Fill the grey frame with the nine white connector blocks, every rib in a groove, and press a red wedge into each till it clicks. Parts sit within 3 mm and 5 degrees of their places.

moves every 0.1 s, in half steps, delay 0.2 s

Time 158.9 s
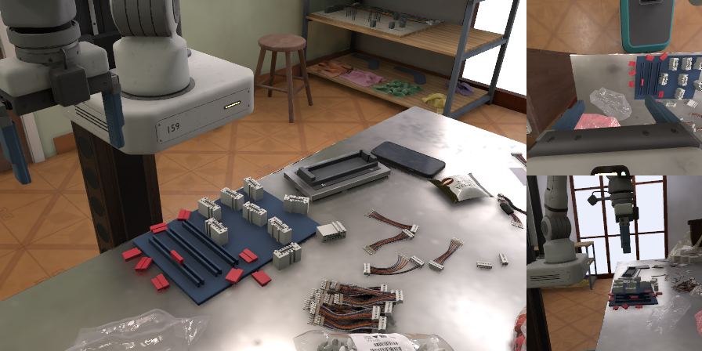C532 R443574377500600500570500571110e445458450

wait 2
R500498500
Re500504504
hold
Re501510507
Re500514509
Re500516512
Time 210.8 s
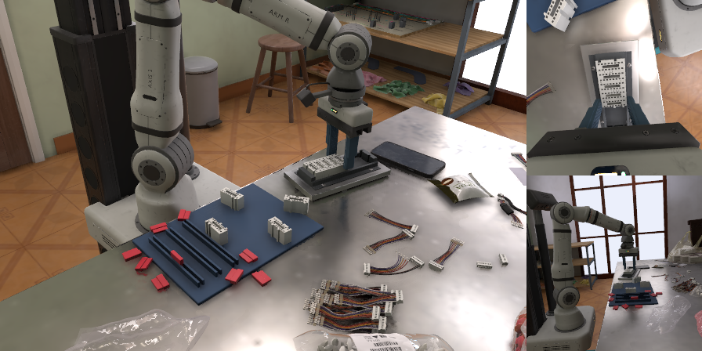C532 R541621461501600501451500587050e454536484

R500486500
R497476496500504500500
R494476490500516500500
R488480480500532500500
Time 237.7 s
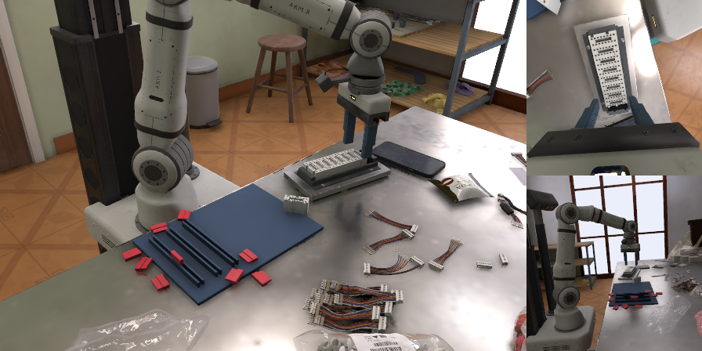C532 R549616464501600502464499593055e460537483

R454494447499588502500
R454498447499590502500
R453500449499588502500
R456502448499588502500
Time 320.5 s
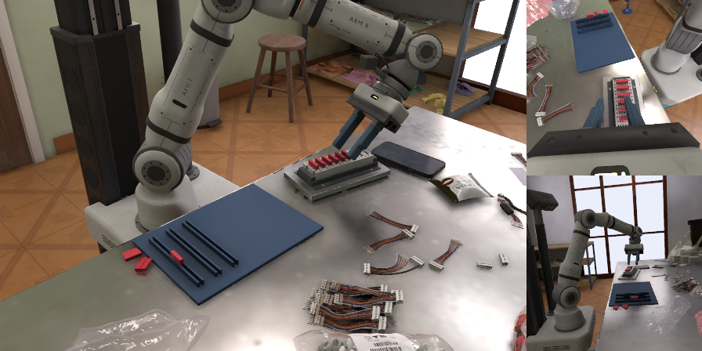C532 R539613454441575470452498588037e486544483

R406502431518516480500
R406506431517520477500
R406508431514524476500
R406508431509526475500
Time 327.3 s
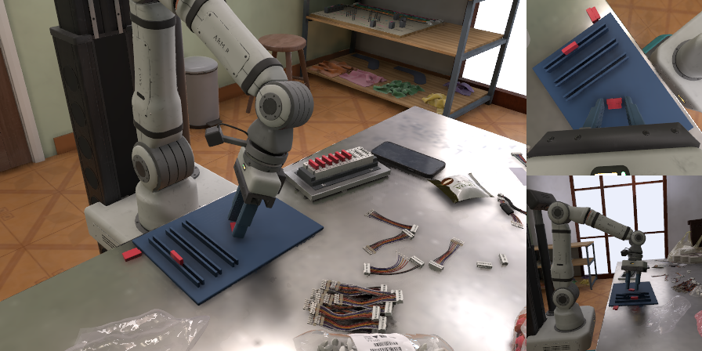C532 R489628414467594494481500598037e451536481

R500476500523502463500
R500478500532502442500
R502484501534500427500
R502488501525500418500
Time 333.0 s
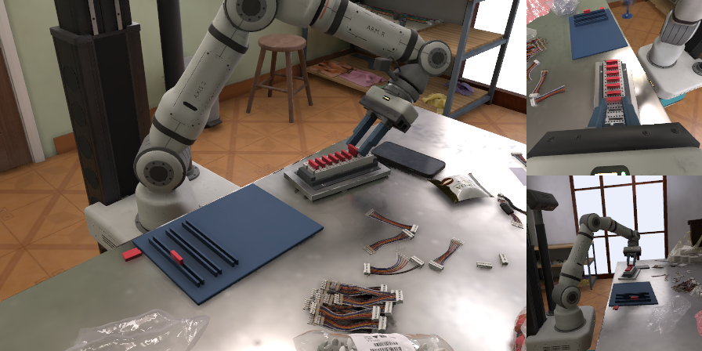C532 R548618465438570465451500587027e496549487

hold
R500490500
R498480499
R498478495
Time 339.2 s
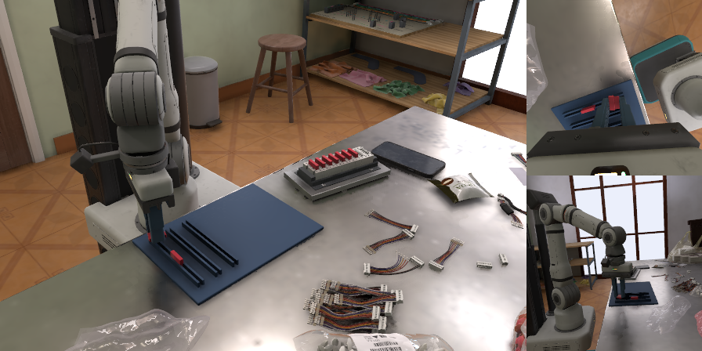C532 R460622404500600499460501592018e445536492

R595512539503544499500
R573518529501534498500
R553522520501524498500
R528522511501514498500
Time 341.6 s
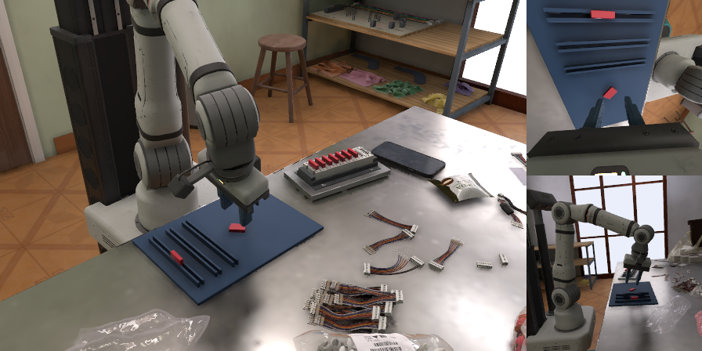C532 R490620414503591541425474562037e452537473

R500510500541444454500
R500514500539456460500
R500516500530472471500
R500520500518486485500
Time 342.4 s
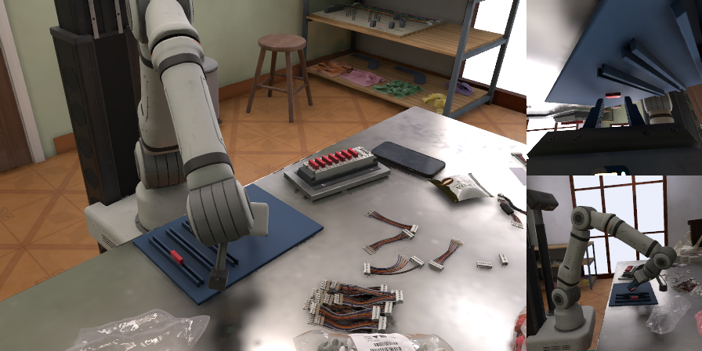C532 R490625414505564576400500506037e460545448

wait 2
R500490500
R500480500
R500464500493500501500
R501452498486500501500
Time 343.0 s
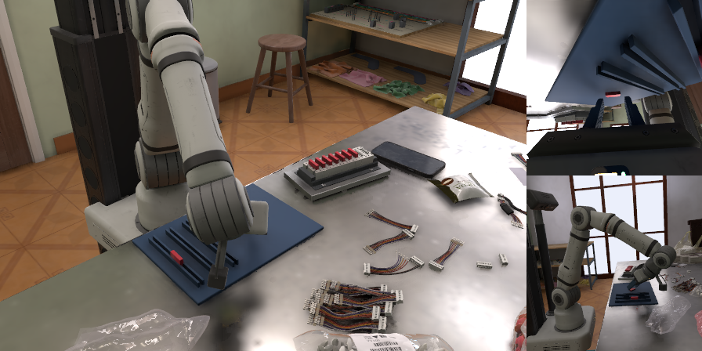C532 R490624414505565576400500507037e460544448

R500446500479500500500
R500450500477500501500
R500460500484500500500
R500474500493500501500
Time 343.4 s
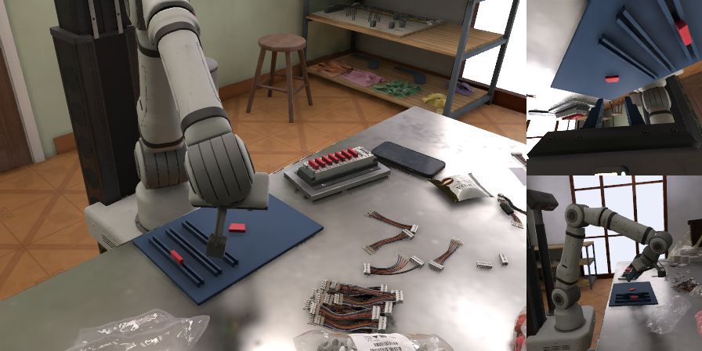C532 R490614414505573568400500507037e457541455

hold
R500496500
R500498500
hold
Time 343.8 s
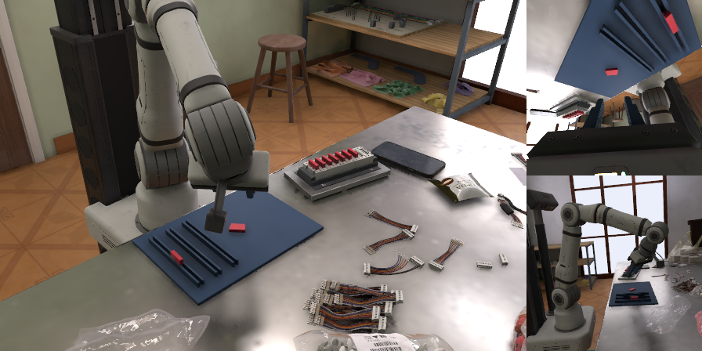C532 R490609414504577564400500507037e456540461

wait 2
R500500500498500499500
R500506500
R501528503504502500500
R501552503511502501500
R502562501516502504500
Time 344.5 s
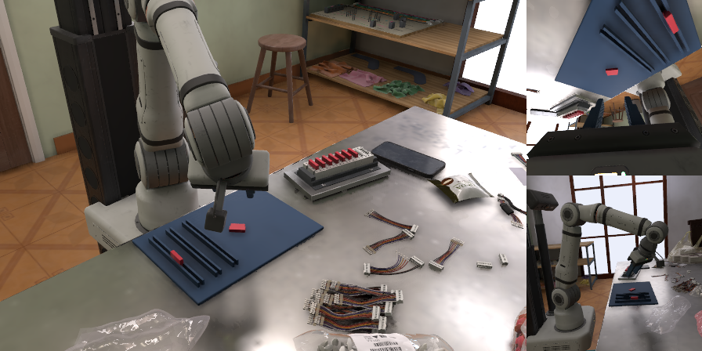C532 R490609414505577563400500507037e456540461

R502558501515502506500
R500544500510502503500
R498526499504500500500
hold
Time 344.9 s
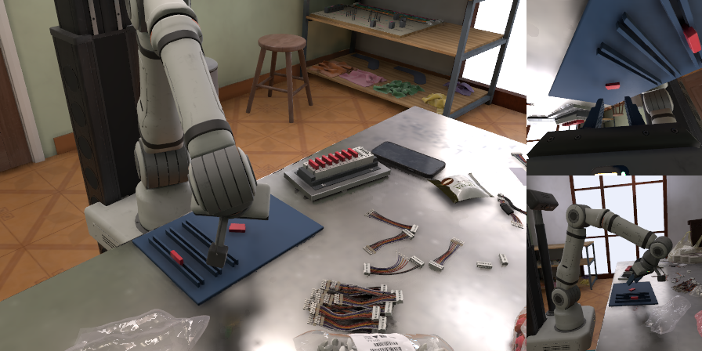C532 R490621415504571571400497508037e458542453

R500504500
hold
hold
hold
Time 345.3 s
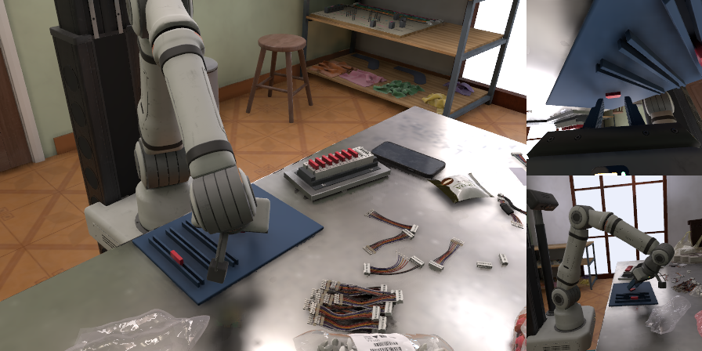C532 R490625414504569572400497508037e459543451

R501502503496498500500
R501508503490498497500
R501510503491498495500
R500512500496498495463
hold
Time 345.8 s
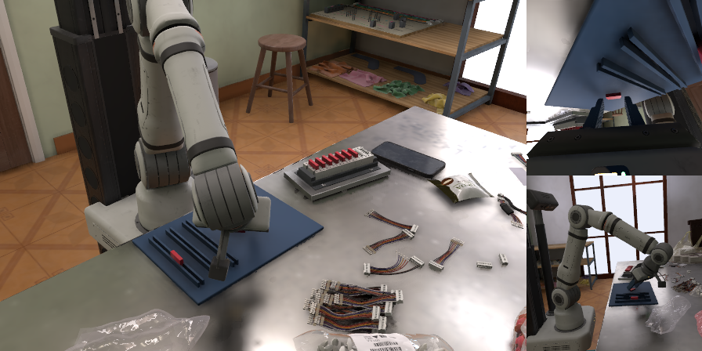C532 R490626415504571570400498507037e459543452

hold
hold
hold
hold
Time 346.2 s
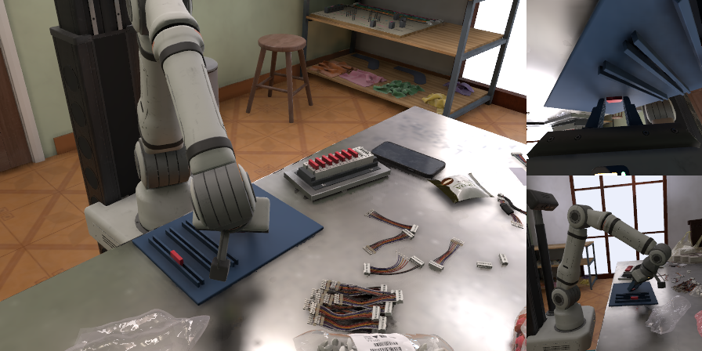C532 R491627415505573569400500506028e459543452

hold
R500490500
R499480502499500502500
R505474507496500507500
R516472516492500514500
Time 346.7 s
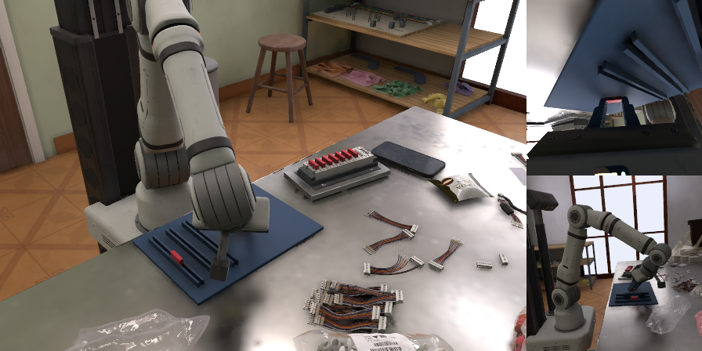C532 R490626415504573569400500506027e459542453

R533472527488498525500
R547472540485500540500
R564474554476502551500
R574472564468502558500
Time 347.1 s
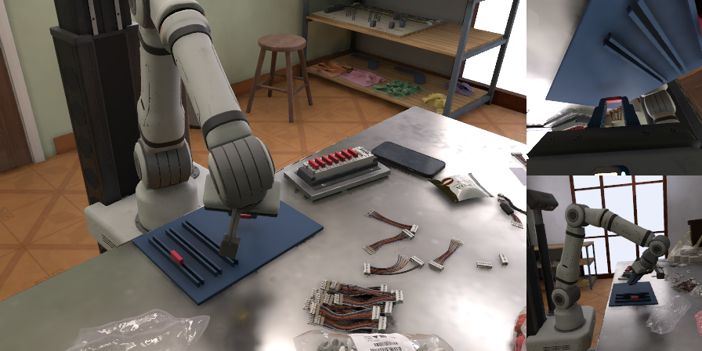C532 R493621417499575566400493506027e459541458

R582474571456504558500
R584480572449508554500
R583482574440512547500
R584484572435516539500
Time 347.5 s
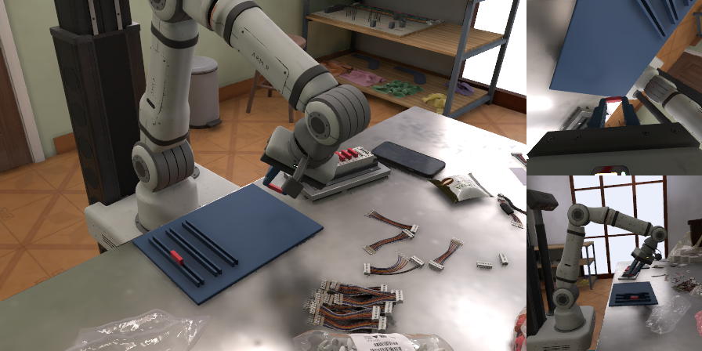C532 R509615431464581546413453515027e467540466

R584484575429518529500
R586488576425520520500
R584492575422522509500
R582496571422524500500
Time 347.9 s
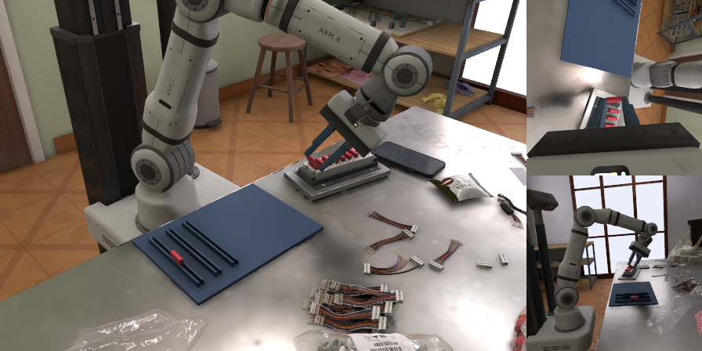C532 R528611446441580512433444549027e478542474

R571500562432522494500
R559506551443518491500
R542512535460514494500
R526516524474510497500
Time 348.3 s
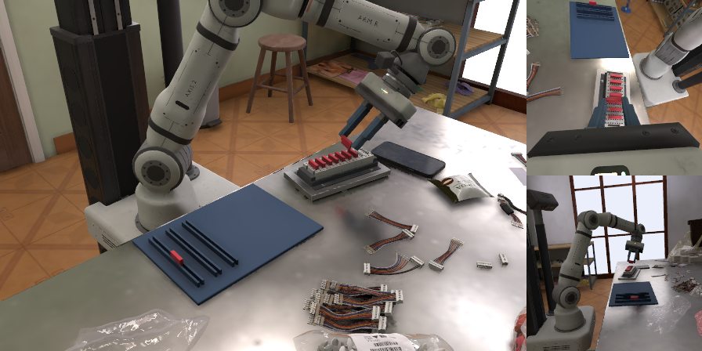C532 R545610461438575478446479581027e491547483

R512520511488504498500
R503520504
R500514500
hold
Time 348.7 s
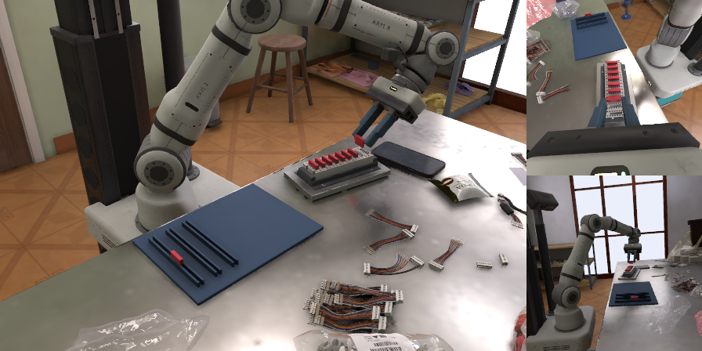C532 R552613467438570466451499587027e498550487

hold
hold
hold
R500504500499502502500
R501510503499504502500
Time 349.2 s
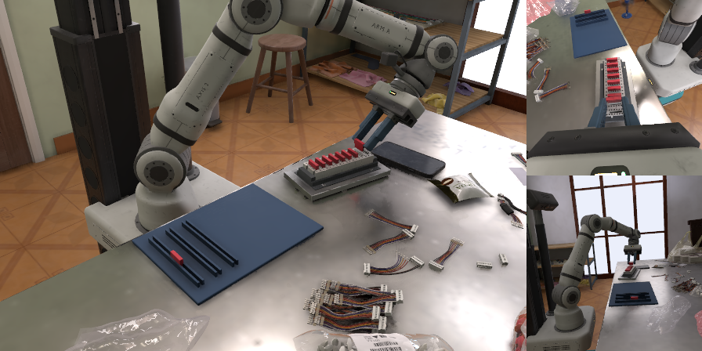C532 R552615467438571466451500587027e498550487

R502514501
R500512500500502500510
R500506500500500500507
hold
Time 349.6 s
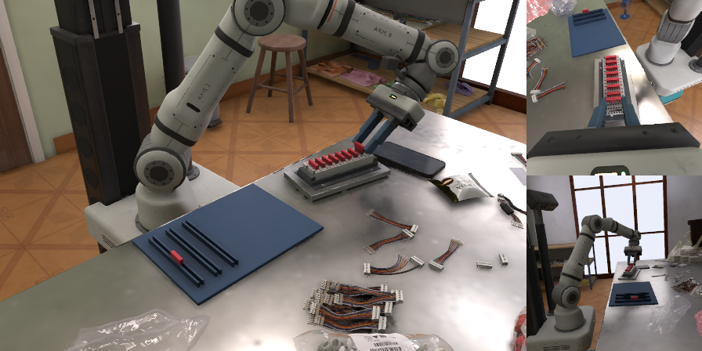C532 R552617467437570467453499588027e499551487

hold
R500498500
R500490500
R500480500
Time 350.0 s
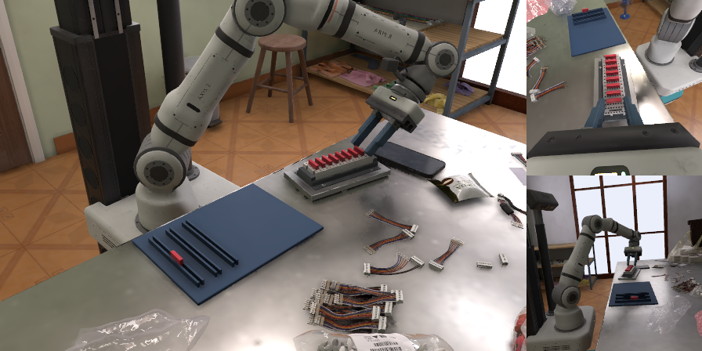C532 R552618467437570467453499588034e500551487

R499478493
R499482486
R500492475
R499502469
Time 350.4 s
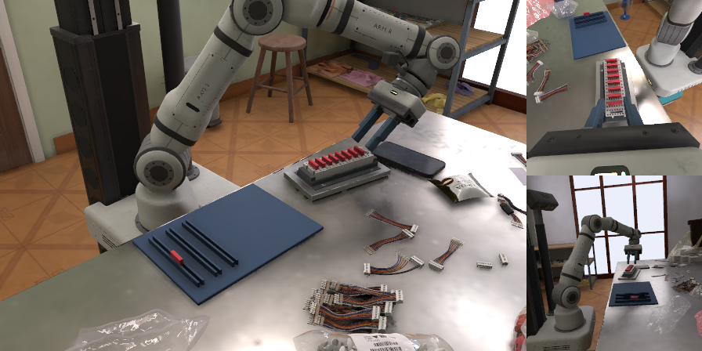C532 R552614466437570467453500588034e499551487

R498512478
R499518493
R500518500
R500518500
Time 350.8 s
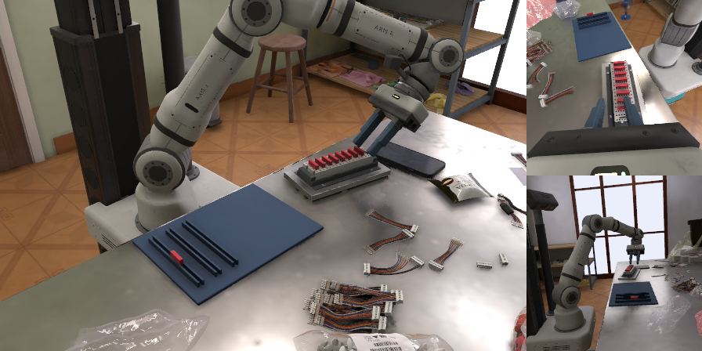C532 R552615462437570467453499588034e499551485

R500518500
hold
hold
R501510498
R501502498499500497505
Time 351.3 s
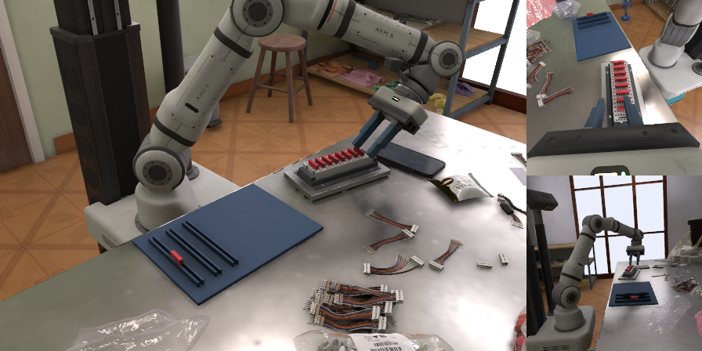C532 R551616462436569467453499588034e499551485

R499494497500500496500
R496486495503500495500
R480480482507498495500
R461482467516496495500
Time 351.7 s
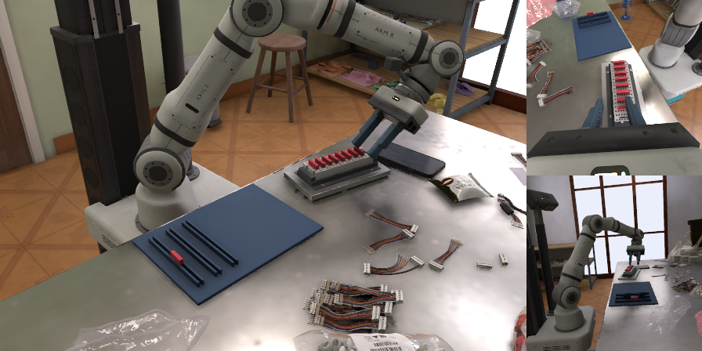C532 R551615461437570467453499588039e499551485

R438486447527492492500
R422492434534492489500
R411496425535492487500
R408500423534492485500
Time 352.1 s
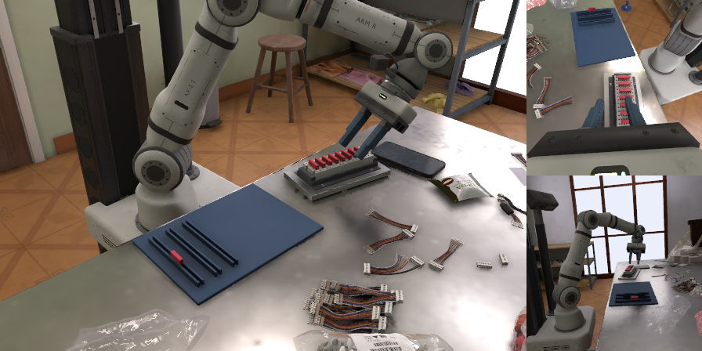C532 R541612453442578476449488585039e489545482

R407502421531494481500
R407504421527496476500
R407506421522498473500
R407506421517500473500
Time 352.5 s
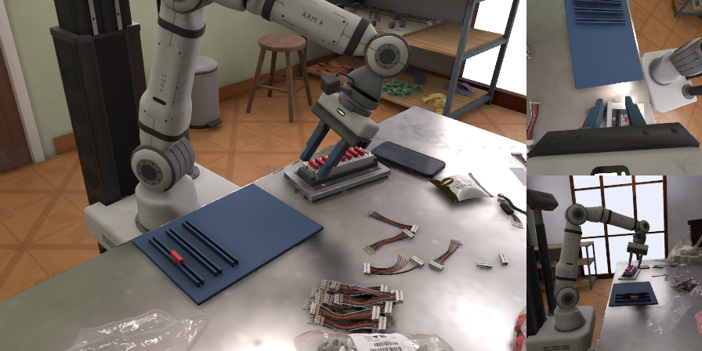C532 R524612439452587492443476579039e469539478

R407508421511502472500
R407510421506502473500
R405512420501502473500
R406514418498502474500
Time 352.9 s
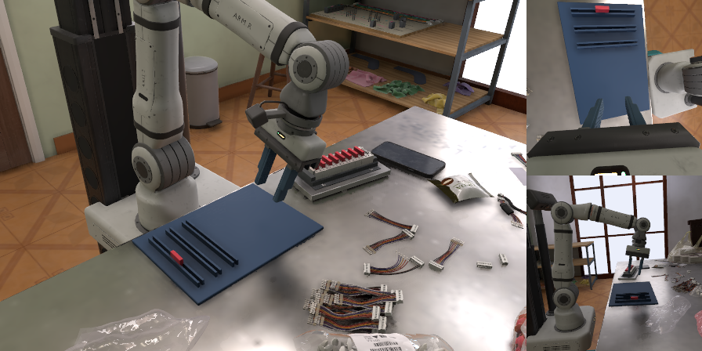C532 R501614420473596505438479575039e453536480

R406514418495500476500
R407518421491500479500
R416520428490498485500
R432520441491498491500
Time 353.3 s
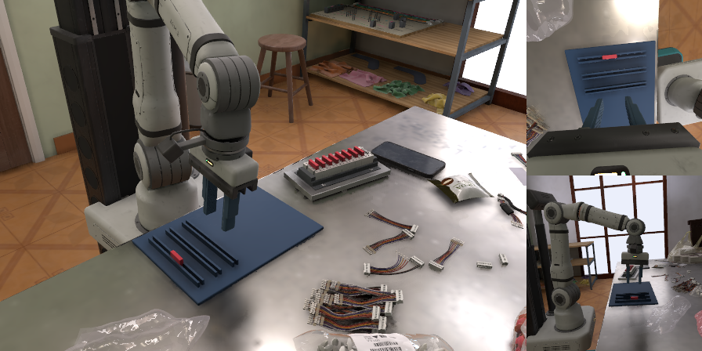C532 R481617403492600504435492576039e448536483

R456522460496498495500
R474524476499500497500
R490524490
R497522498
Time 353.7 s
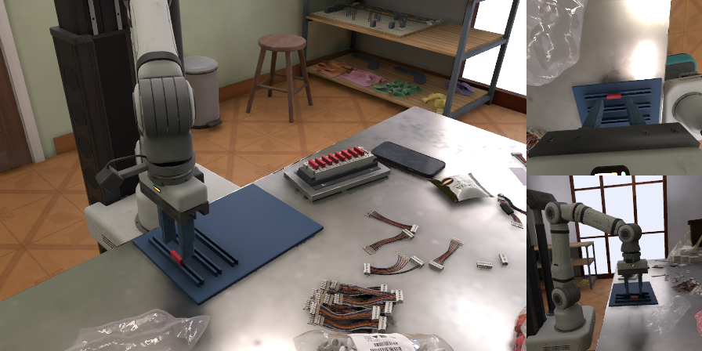C532 R468622393500600499434500575039e447536480

R500512500
R500504500
hold
hold
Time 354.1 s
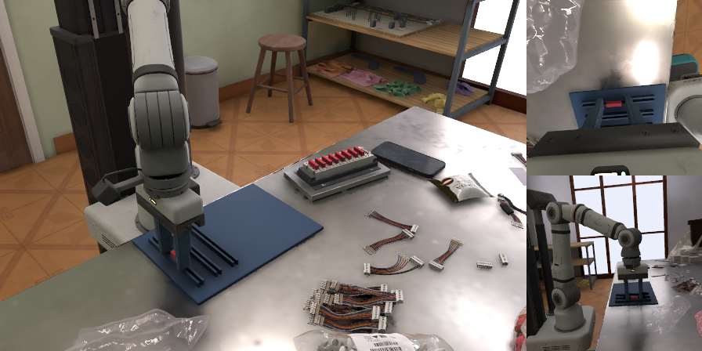C532 R467625392500600499435500576039e448536478

hold
R504504505515502477500
R510506508528504458461
R505504503521502466500
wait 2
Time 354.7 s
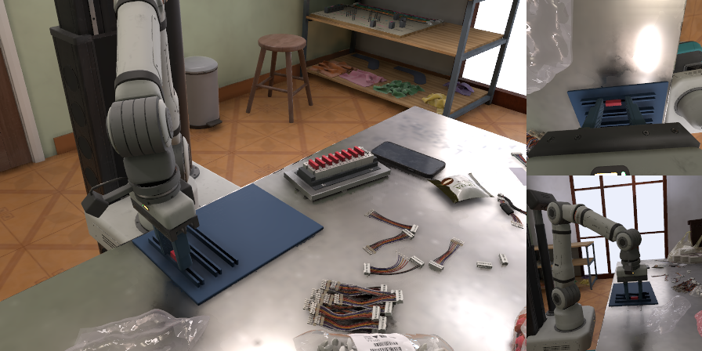C532 R468626393515598509436503577039e447536474

hold
hold
R503504499
R503494499
R503484499
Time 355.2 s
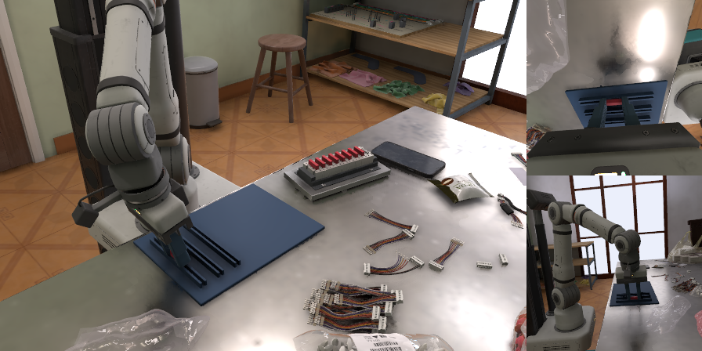C532 R468625393521597512436504577027e447537473

R506476506497502501500
R516472513496502503500
R534472530496504503500
R552474547498504503500
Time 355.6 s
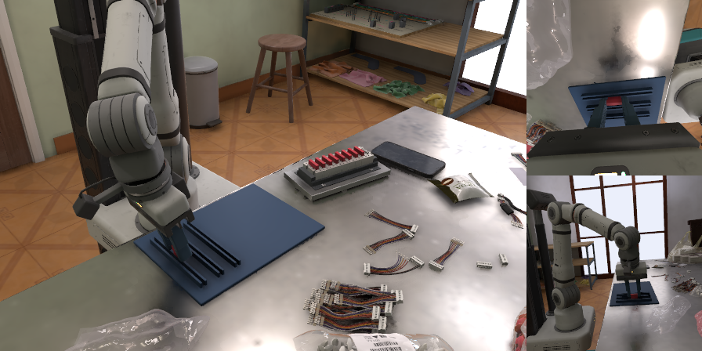C532 R469622394521597511437505577027e447536474

R571476565499504506500
R583478574500504509500
R589480579501504507500
R589484582501502507500
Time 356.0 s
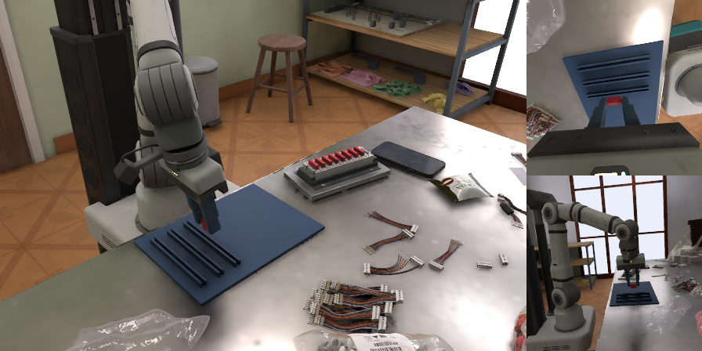C532 R482617404516598509439503579027e446536484

R589486582501500507500
R589486582500500504500
R590488580500500504500
R592490581500502504500
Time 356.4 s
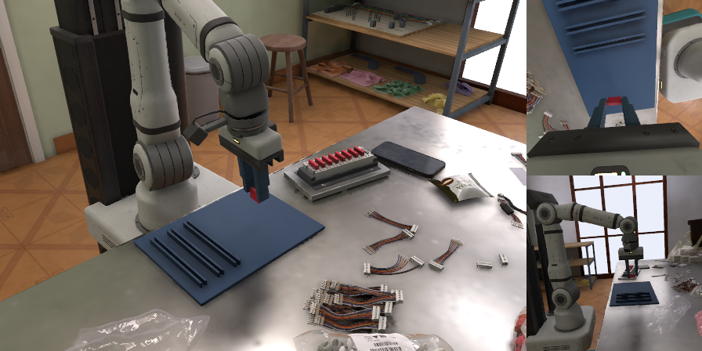C532 R501613422510599508440500580027e443536491

R592492581500502504500
R591492583498502503500
R594494582498504503500
R592496581498506503500
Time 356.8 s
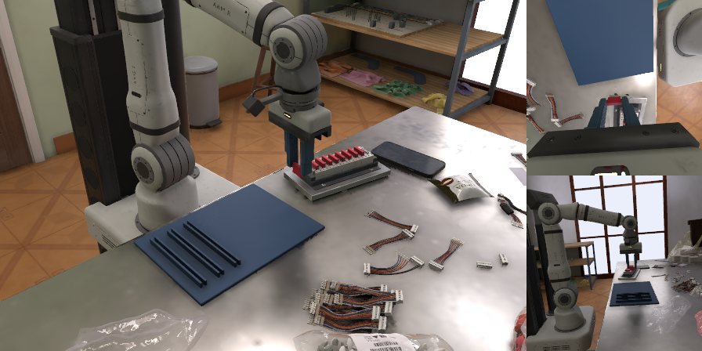C532 R520611439506600506441499580027e442536489

R592500581498508503500
R589502582496510503500
R584506575496512503500
R572508563497512501500
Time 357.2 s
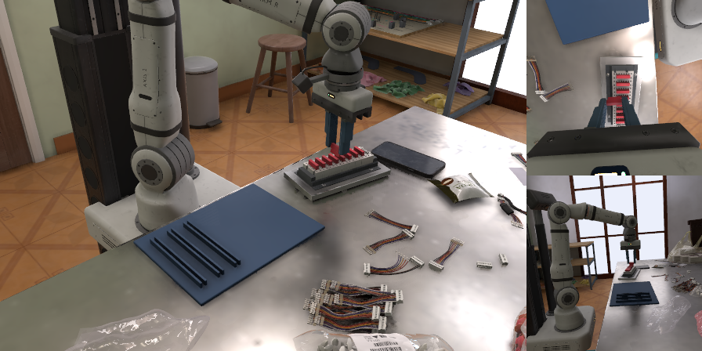C532 R540610456503600503445499583027e450536485

R553512545499508502500
R534516530501506503500
R517520514
R505522503
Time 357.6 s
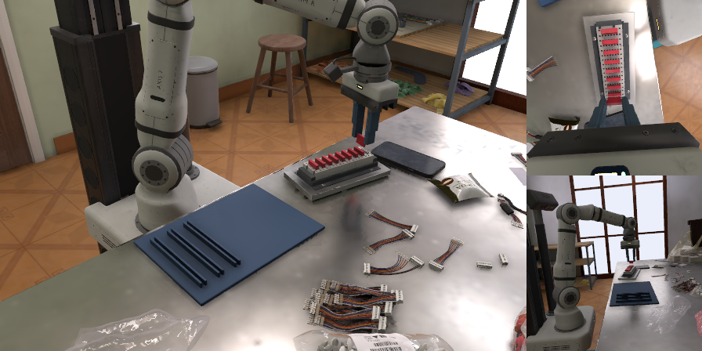C532 R553612468501600501451500587027e462537484

R499512497500500500500
R501504498
R500500500
hold
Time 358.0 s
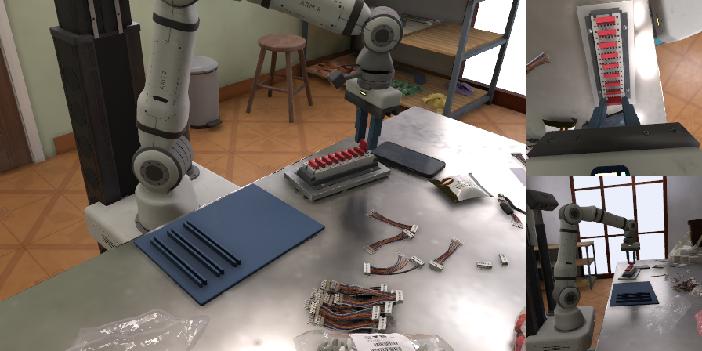C532 R555616469500600501452499588027e465538484

hold
R500490500
R497480496498500499500
R487474486494498499500
R474474469487496499500
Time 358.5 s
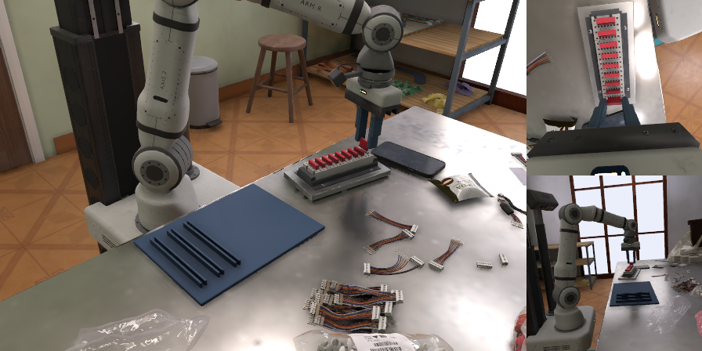C532 R555615469500600501452499588027e465538484

R452482446478496506500
R434492425472494514500
R420504410468494524500
R413512401466494529500
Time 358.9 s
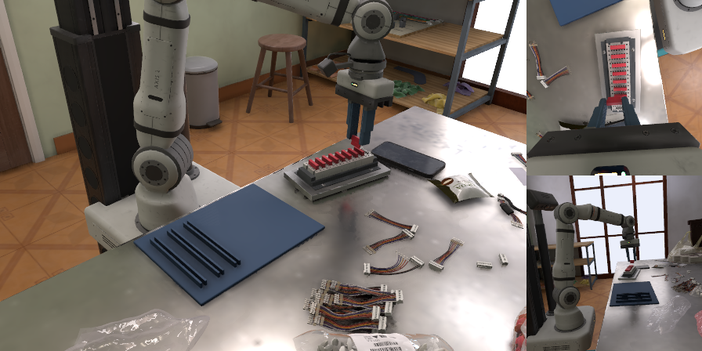C532 R549610462499600492450507586027e459537484

R412520398466494536500
R413524401468496542500
R415532402472498546500
R417536406474496550500
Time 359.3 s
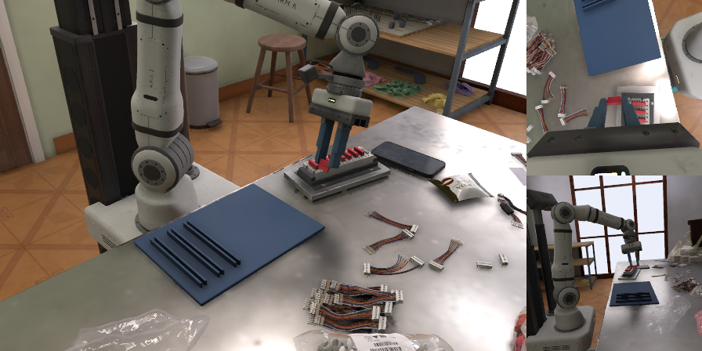C532 R528613440477591467443515581027e455536484

R428540416480496548500
R440540432486498542500
R459536454491498532500
R478528474496496523500
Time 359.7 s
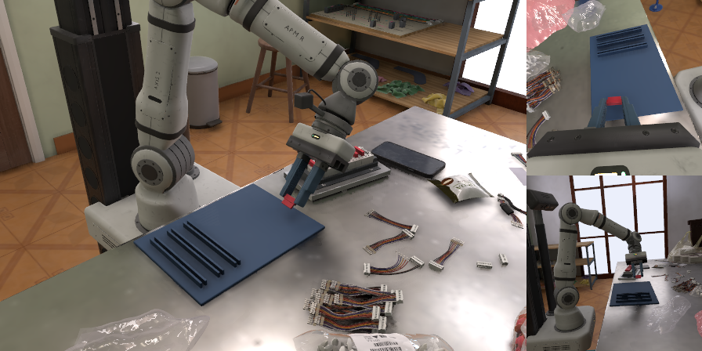C532 R512621421450573453437507578027e462537480

R497514494498496512500
R508502507499496502500
R507502508
R503508502
